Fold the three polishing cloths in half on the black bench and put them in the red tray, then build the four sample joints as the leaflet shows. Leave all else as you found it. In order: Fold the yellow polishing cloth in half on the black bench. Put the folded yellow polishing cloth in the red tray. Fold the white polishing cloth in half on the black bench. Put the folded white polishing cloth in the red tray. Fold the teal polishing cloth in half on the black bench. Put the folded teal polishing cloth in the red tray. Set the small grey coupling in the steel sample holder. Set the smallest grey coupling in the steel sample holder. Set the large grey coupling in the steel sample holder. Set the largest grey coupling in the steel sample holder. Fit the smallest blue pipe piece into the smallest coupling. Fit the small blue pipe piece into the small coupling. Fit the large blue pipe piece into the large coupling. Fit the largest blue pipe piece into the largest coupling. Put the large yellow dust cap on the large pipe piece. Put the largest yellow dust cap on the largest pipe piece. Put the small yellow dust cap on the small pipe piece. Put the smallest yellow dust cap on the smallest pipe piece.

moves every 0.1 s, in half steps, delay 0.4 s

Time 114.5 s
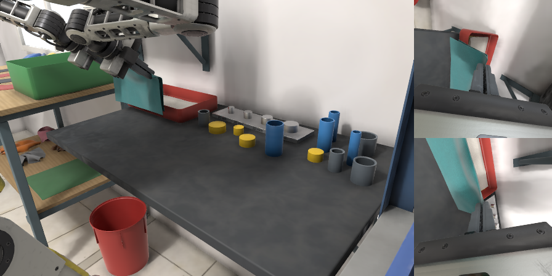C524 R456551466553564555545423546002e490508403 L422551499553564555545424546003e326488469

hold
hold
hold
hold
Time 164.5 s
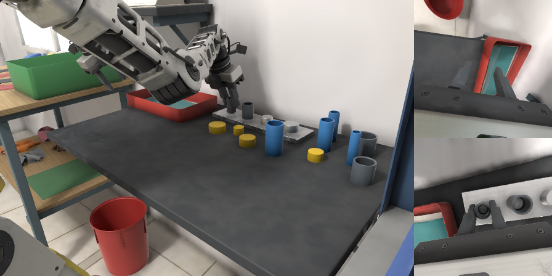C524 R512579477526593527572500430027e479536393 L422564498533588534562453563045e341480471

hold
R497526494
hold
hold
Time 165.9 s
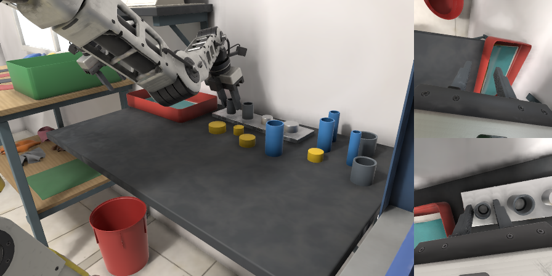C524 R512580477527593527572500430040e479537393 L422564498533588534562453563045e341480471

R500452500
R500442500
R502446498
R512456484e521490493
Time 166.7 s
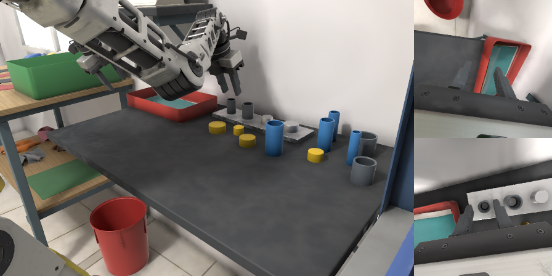C524 R513566476527592527572500430040e482534393 L422564498533588534562453563045e341480471

R553502411498506500503
R553500411500506500500
R553500411500506500500
R553500411500506500500
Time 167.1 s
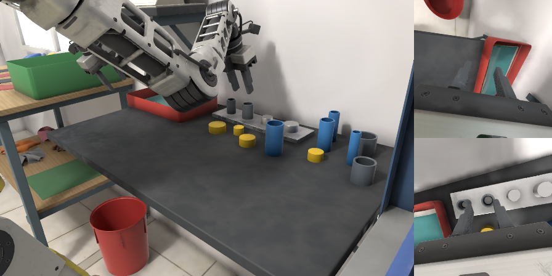C524 R521564463527592527570500428040e487537384 L422564498533588534562453563045e341480471

R553502411500506500500
R553502411498506500500
R553500411498506500503
R553500411500506500500
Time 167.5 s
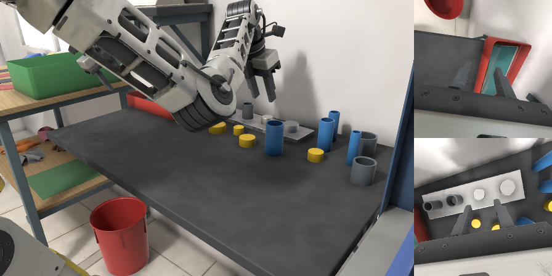C524 R532564444529592525567500425043e493540369 L422564498533588534562453563045e341480471

R553500411500508500500
R553500411498508500500
R551500411498506500500
R550502409500506500500
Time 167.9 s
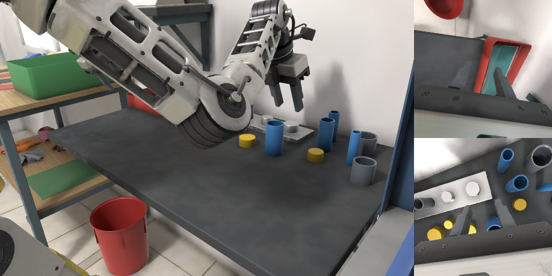C524 R544564424530592524563500423046e497540353 L422564498533588534562453563045e341480471

R553500411500506500503
R553500411500506500500
R551502413500506500500
R539516429
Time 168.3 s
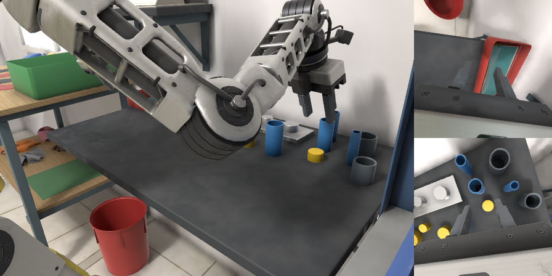C524 R555564405530593522560500420046e498538339 L422564498533588534562453563045e341480471

R527528453498502500500
R513540478
R505542493
R500530498
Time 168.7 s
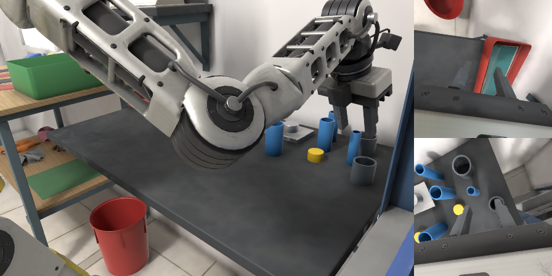C524 R566565386531593522556500417046e497535329 L422564498533588534562453563045e341480471

hold
hold
hold
hold
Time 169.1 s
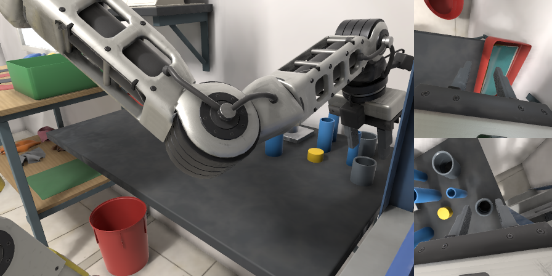C524 R569573382531593521556500417049e496536327 L422564498533588534562453563045e341480471

R500514502
R500530502
R500536500
R500534500
R500528498
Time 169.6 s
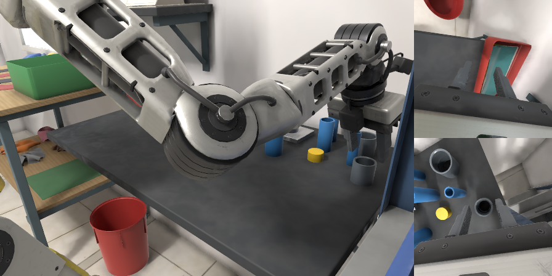C524 R569573382531593521556500417049e495537327 L422564498533588534562453563045e341480471

R500520500
R500512500
hold
hold
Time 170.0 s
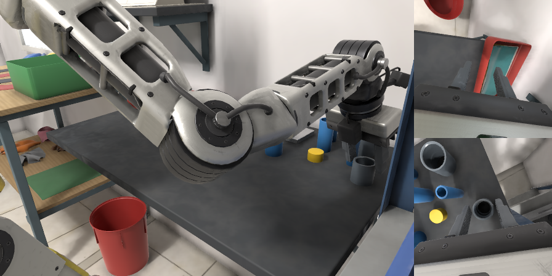C524 R569581382531593521556500417049e494539328 L422564498533588534562453563045e341480471

R500498500500500500482
hold
hold
R500500500
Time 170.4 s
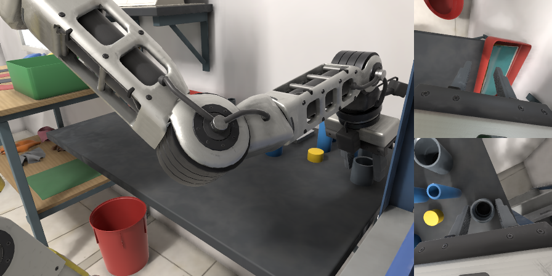C524 R569583382531593521556500417049e493539328 L422564498533588534562453563045e341480471

hold
R500500500500500500490
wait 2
R500474500
R500446500
R500434500
R500438500
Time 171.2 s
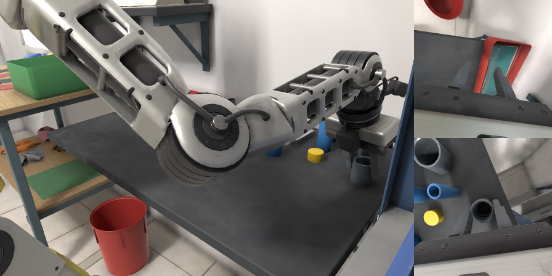C524 R569583382531593521556500417038e493539328 L422564498533588534562453563045e341480471

R500436502
R498440502
R496456511
R490474524500498500500
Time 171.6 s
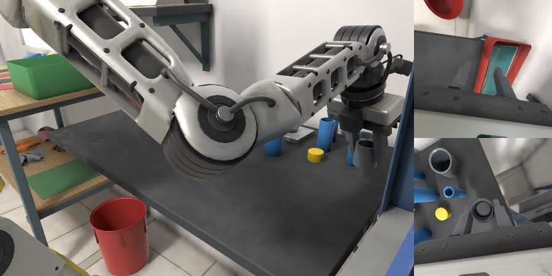C524 R568572382531593521556500417038e495537327 L422564498533588534562453563045e341480471

R478488550500496500500
R465496574500492500500
R459500587500492500500
R459502589500492500500
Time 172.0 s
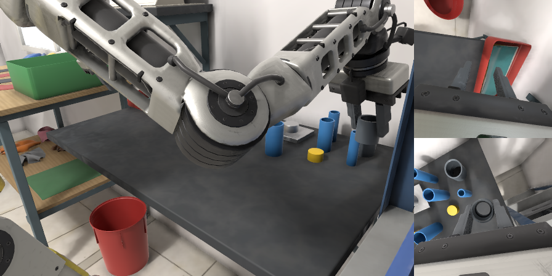C524 R568561384531593521556500417038e498533327 L422564498533588534562453563045e341480471

R459500589502492500500
R459500587502494500500
R459500587502494502500
R459500587500492502500
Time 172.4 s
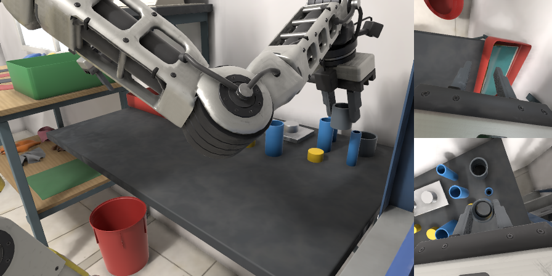C524 R560560399530593522560499420038e500534334 L422564498533588534562453563045e341480471

R461500587500492500500
R459500587500492500500
R459500585502492500500
R459500585502492500500
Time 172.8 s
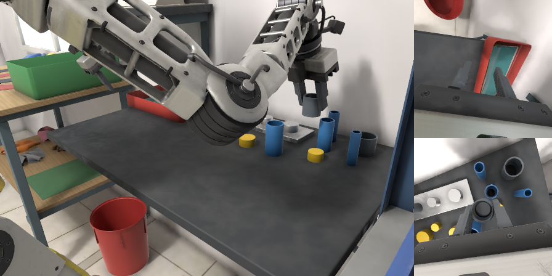C524 R551560418529593524564500423038e501535346 L422564498533588534562453563045e341480471

R459500587500494500500
R460502583500494500500
R471510561500494500500
R483522535
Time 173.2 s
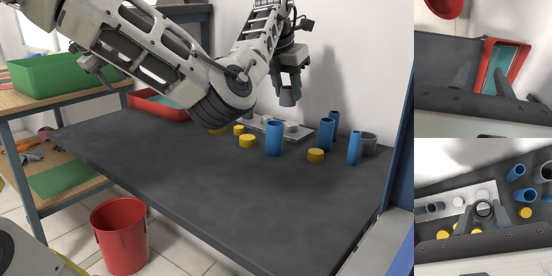C524 R543560437527593525568500427038e500536360 L422564498533588534562453563045e341480471

R494528515502498500500
R499530504
R500530500
R500530500
